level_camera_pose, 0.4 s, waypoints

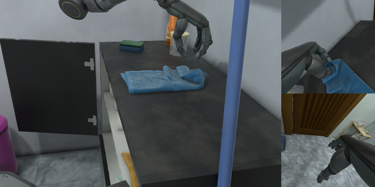R -255 291 -121, 0 100 0, 88 0 -47, 114, tips 18 -13 147, 25 124 148, 5 125 149, -15 125 145, -33 123 122. L 163 261 782, 5 100 0, -100 5 3, 23, tips 18 -37 147, 25 -77 148, 5 -79 149, -15 -78 145, -33 -81 130. Camera 1162, 2 46 89, 100 -4 0
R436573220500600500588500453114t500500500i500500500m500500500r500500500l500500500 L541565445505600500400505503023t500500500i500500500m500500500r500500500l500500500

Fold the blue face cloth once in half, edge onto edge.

L539574449511599501401511496016t500498501i500505501m500507500r500506500l500506500
